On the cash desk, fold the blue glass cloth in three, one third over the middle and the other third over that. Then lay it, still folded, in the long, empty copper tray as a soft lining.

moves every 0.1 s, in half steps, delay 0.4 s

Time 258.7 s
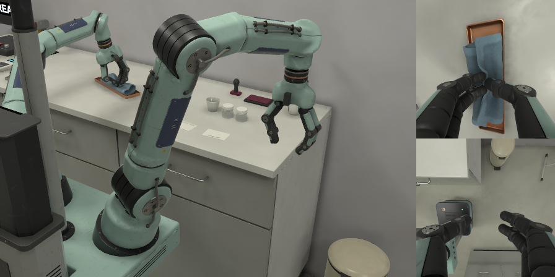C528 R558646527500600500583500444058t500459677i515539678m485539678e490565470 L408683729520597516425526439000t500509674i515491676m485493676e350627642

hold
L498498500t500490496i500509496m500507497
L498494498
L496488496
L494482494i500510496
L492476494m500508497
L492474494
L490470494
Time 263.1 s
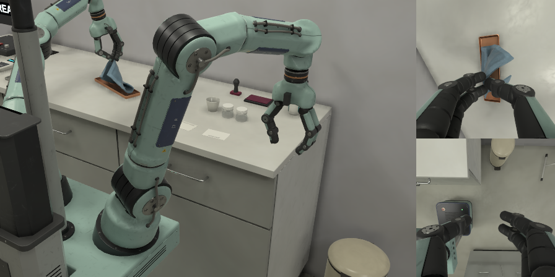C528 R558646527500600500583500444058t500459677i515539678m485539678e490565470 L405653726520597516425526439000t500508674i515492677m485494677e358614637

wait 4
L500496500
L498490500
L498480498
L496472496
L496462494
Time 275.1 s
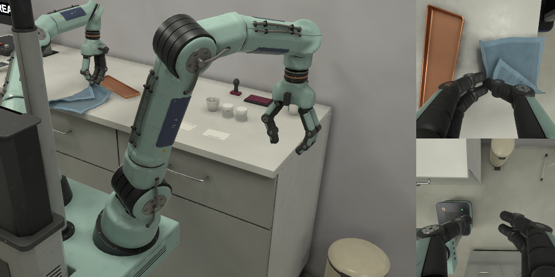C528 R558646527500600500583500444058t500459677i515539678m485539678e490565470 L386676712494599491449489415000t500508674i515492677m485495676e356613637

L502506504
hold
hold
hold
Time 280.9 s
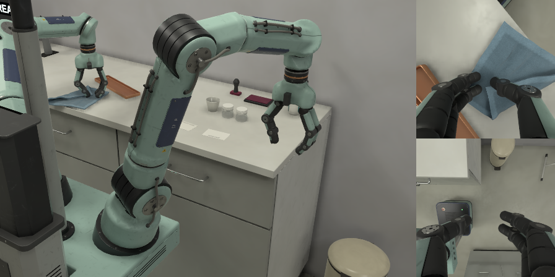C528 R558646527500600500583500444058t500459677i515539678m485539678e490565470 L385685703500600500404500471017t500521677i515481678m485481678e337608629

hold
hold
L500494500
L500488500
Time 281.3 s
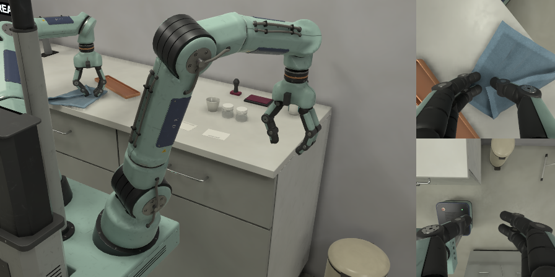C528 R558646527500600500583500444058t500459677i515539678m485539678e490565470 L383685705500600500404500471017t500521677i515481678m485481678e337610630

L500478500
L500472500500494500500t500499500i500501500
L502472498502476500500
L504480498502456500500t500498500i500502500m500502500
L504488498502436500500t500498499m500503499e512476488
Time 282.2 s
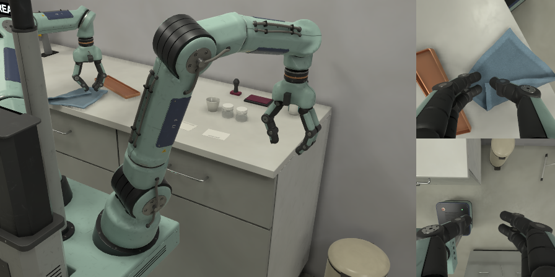C528 R558646526500600500583500444058t500459677i515539678m485539678e490565470 L384678705500600501413501451015t500519677i515482678m485482678e338606628

L506496498504416498500
L506498498504418500500
L504502498504418500500
L506502498504418500500e528484490
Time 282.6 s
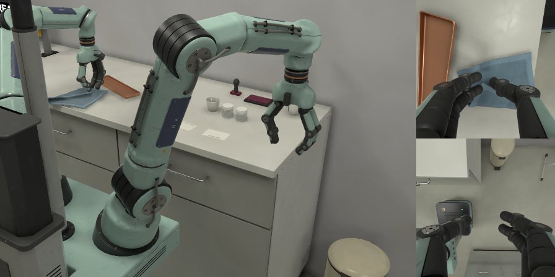C528 R558646526500600500583500444058t500459677i515539678m485539678e490565470 L385677705499600503456503410013t500519677i515483678m485483678e345597624

L506502496504418500500
L508502496504418500500
L506504498504418498500
L504504500504428498500
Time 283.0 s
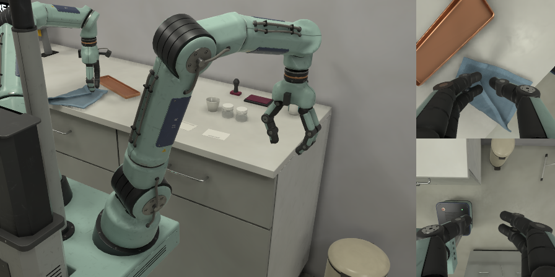C528 R558646527500600500583500444058t500459677i515539678m485539678e490565470 L386677704497600505516505401013t500519677i515483678m485483678e350593622

L502502498504448500500
L504500498502472500500
L500500500500488500500
L500500500
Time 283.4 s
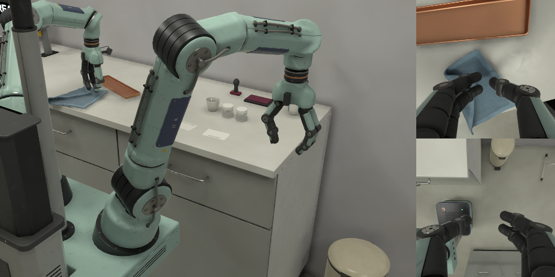C528 R558646527500600500583500444058t500459677i515539678m485539678e490565470 L387678704494600505568508427013t500519677i515483678m485483678e356591621

hold
hold
hold
L500504500
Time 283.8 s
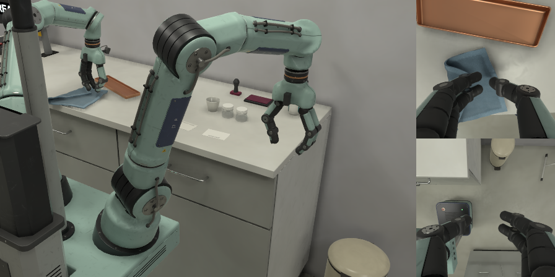C528 R558646527500600500583500444058t500459677i515539678m485539678e490565470 L388678704493600505581508442013t500519677i515483678m485483678e357591620

L500508500
L500516500502502502500
L500522500m500501500
L502524500t500499500
L500522500500500502500t500500501m500499500
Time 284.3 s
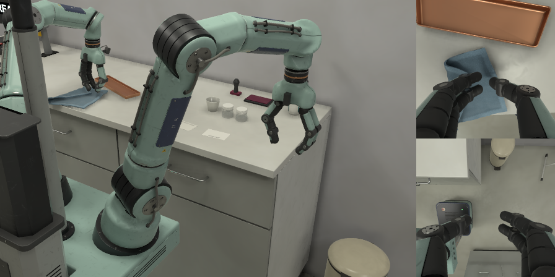C528 R558646527500600500583500444058t500459677i515539678m485539678e490565470 L388678704493600505581508442013t500519677i515483678m485483678e357591620

L500518500t500501500m500499500
L498510502i500499500m500498500
L496504502500500498500t500503500i500497500m500497500
L494504504t500502500i500498500m500499500
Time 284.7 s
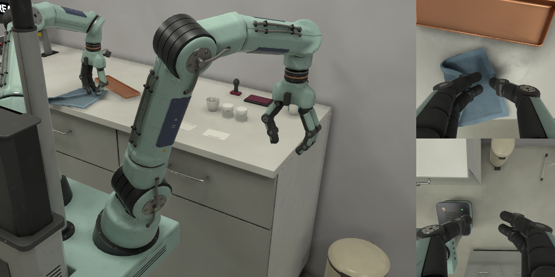C528 R558646527500600500583500444058t500459677i515539678m485539678e490565470 L388682704492600506580510441013t500518677i515483678m485484678e357591621

L494502506498500498500t500506500i500496500m500496500
L494502506t500504500i500499500m500499499
L494502504498500498500t500507500i500496500m500495499
L494502504t500505501i500498500m500498500
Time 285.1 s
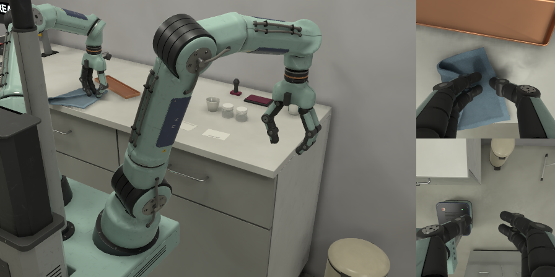C528 R558646526500600500583500444058t500459677i515539678m485539678e490565470 L388685704492600506580510441014t500519676i515482678m485482678e357592622

L492502504t500508501i500495500m500495500
L494502504i500497500
L494502504498502498500t500509500i500494500m500494500
L494502504t500506500i500497500m500497500
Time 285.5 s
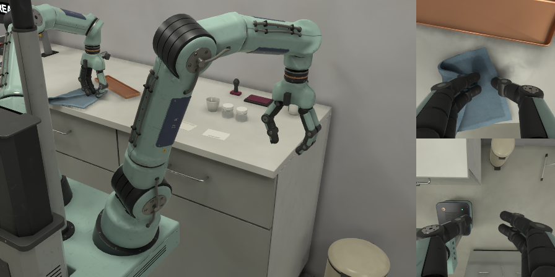C528 R558646527500600500583500444058t500459677i515539678m485539678e490565470 L387685705494600505580508441021t500523676i515480678m485480678e357593623

L494502504t500508500i500495500m500495500
L496502504t500506501
L496502504t500509501i500493500m500494500
L496502504t500506501i500496500m500496500
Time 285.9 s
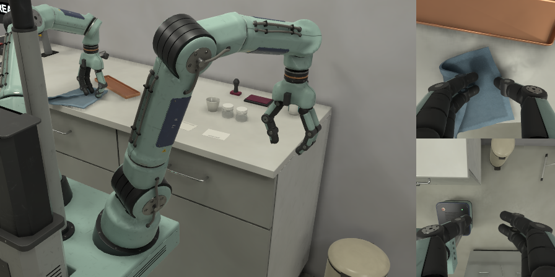C528 R558646526500600500583500444058t500459677i515539678m485539678e490565470 L385685705495600504580507440032t500529676i515475678m485475678e356594623

L494502504t500509500i500494500m500494500
L494502504500500498500t500506500m500496500
L496502504t500508500i500494500m500494500
L496502504
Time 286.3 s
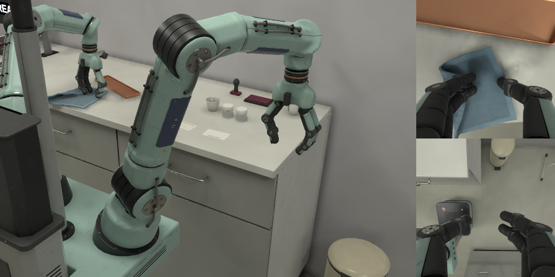C528 R558646526500600500583500444058t500459677i515539678m485539678e490565470 L384685706495600504580506440044t500536676i515470678m485470678e356594624

L496502504t500508500i500494500m500494500
L494502504t500505500
L494502504t500508500i500494500m500493500
L496502504498500500500t500505500m500496500
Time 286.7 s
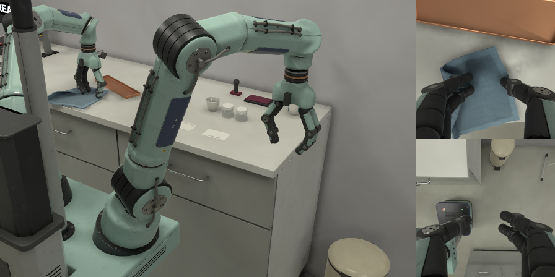C528 R558646526500600500583500444058t500459677i515539678m485539678e490565470 L383685707496600503580505440057t500543676i515464678m485464678e355595624

L496500504t500507500i500493500m500493500
L494500504t500504501i500496500m500496500
L494500504t500506501i500494500m500494500
L494500504
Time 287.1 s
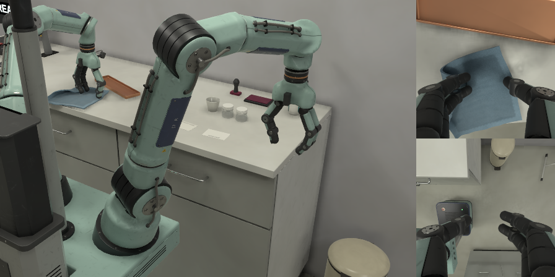C528 R558646526500600500583500444058t500459677i515539678m485539678e490565470 L382685708497600503580505440068t500549676i515458678m485458678e355595624

L496500504t500506500i500494500m500494500
L496502504t500504500
L494502504t500505500i500494500m500494500
L494500504
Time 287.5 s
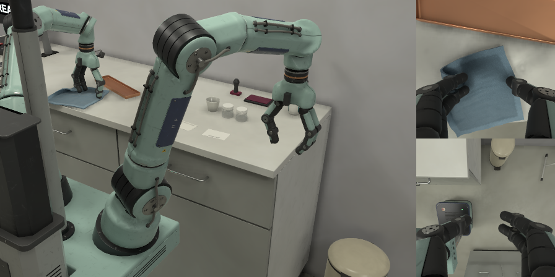C528 R558646526500600500583500444058t500459677i515539678m485539678e490565470 L381685709497600502580504440080t500555677i515453678m485452678e355596625

L494500504t500505499i500494500m500494500
L496502504t500503499i500497500m500497500
L494502504t500505499i500495500m500495500
L494500504t500501500i500498500m500498500
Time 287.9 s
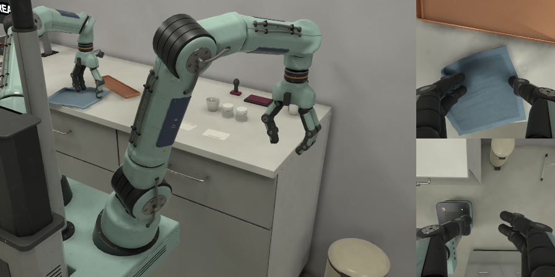C528 R558646527500600500583500444058t500459677i515539678m485539678e490565470 L380685709497600502580504440090t500560677i515448678m485447678e355597625

L494500504t500504500i500495500m500495500
L496500504t500500501i500498500m500499500
L496500504t500502501i500495500m500496500
L494500504t500499501i500499500m500499500
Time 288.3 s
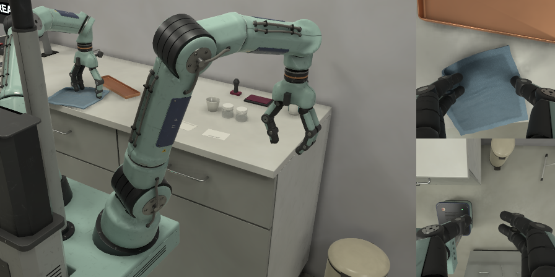C528 R558646527500600500583500444058t500459677i515539678m485539678e490565470 L379685710497600502580504440101t500565676i515442678m485442678e355597626

L494500504t500502500i500496500m500495500
L494500504t500499500i500499500m500498500
L496500504t500503500i500495500m500495500
L496500504t500501500i500498500m500499500
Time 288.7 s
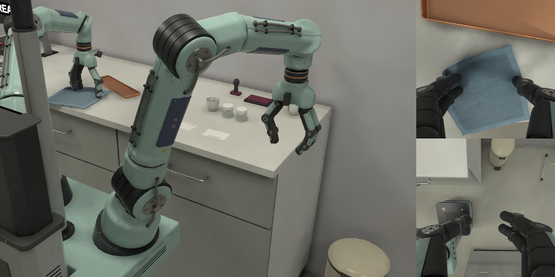C528 R558646527500600500583500444058t500459677i515539678m485539678e490565470 L378685711497600502580504440107t500568676i515438678m485439678e355598626

L496500504t500504500i500495500m500495500
L496500504t500501500i500499500m500499500
L496500504t500504500i500496500m500495500
Lt500507499i500493500m500493500
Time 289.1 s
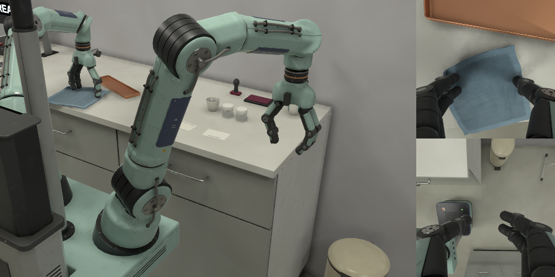C528 R558646527500600500583500444058t500459677i515539678m485539678e490565470 L377685712497600502580504440111t500569677i515435678m485435678e354598627

Lt500509499m500493500
L500500500t500508499
Lt500506500
hold
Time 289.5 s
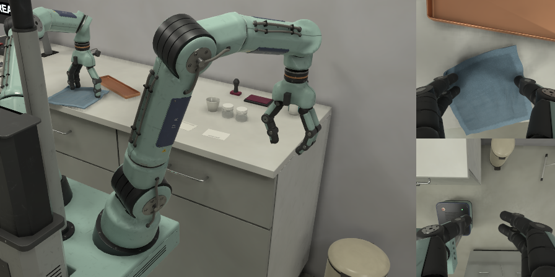C528 R558646527500600500583500444058t500459677i515539678m485539678e490565470 L376685713497600502580504440118t500572677i515432679m485432678e354599627

hold
Lt500499500
Lt500498500
L500502500t500497501
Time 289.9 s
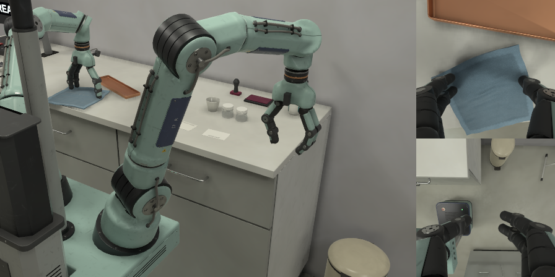C528 R558646527500600500583500444058t500459677i515539678m485539678e490565470 L376685713497600502580504440134t500582676i515426679m485425678e354599627

L500504500500500498500t500497501
L502504498498502498500t500496501
L506504494498504498500t500496501
L514504488500506498500t500496501
L522502480500508500500t500497500
L528502476500510502500t500498500i500499500
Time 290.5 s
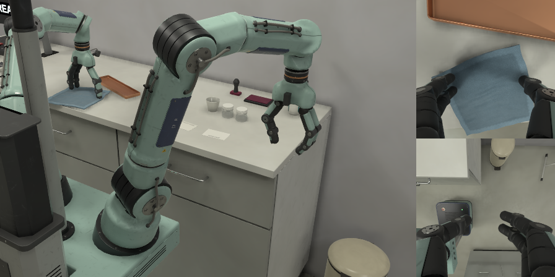C528 R558646526500600500583500444058t500459677i515539678m485539678e490565470 L376685713497600502580504440134t500582676i515426679m485425678e354599627

L530504476500510502500
L528504476500510500500
L528502474500510500500
L528502474502510502500
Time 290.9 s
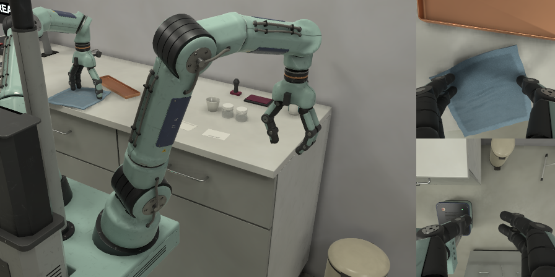C528 R558646526500600500583500444058t500459677i515539678m485539678e490565470 L379685710499600501577502437129t500577677i515425679m485425678e354598626

L528502476502510502500
L522500480500508500500
L514498488500506500500t500501500
L506488494t500502499
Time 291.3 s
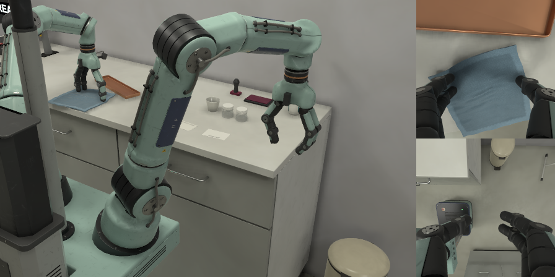C528 R558646527500600500583500444058t500459677i515539678m485539678e490565470 L385685705499600501572501431128t500576677i515425679m485425678e355595624

L502476496t500500499m500501500e496494494
L498472496500494500500t500498500i500501500m500502500e494492492
L494476494500486500500t500492502i500505501m500506501e496490490
L492484490500480500500t500497501i500502500m500502500e496488488
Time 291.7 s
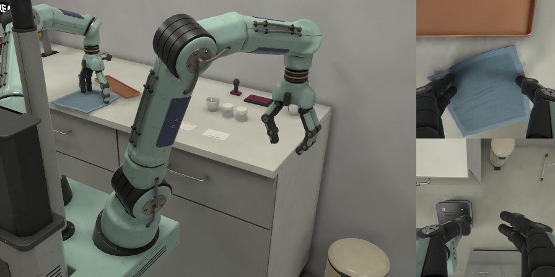C528 R558646527500600500583500444058t500459677i515539678m485539678e490565470 L389685701499600501568502427128t500576677i515425679m485425678e355592622

L492490486500476500500t500497500i500503500m500504500
L490496486500474500500i500502499
L490496488500474500500t500499499i500503499m500503499
L490496488500474500500t500498500i500503500m500504500
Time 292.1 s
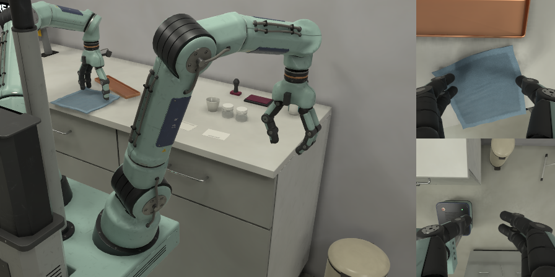C528 R558646527500600500583500444058t500459677i515539678m485539678e490565470 L389680700499600502571502430125t500574677i515426679m485427678e355591620

L490496486500474500500t500497500i500504500m500504500
L490496486500472500500t500497500i500505500m500504500
L490496486500472500500t500497500m500505500
L490496486500474500500t500497500i500504500m500505500
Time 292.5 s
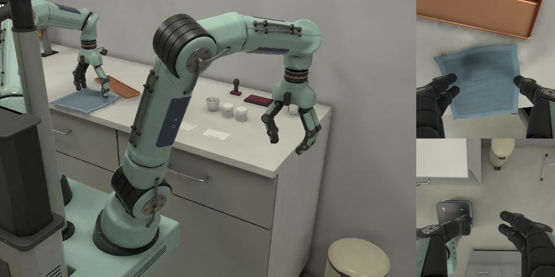C528 R558646527500600500583500444058t500459677i515539678m485539678e490565470 L387679697499600502583502444118t500571677i515430678m485431678e354588617

L488498486500474500500t500496500i500505500m500505500
L488496488500474500500i500505500m500505500
L490496486500474498500t500496500i500505500m500505500
L490500486500474498500i500505500m500504500
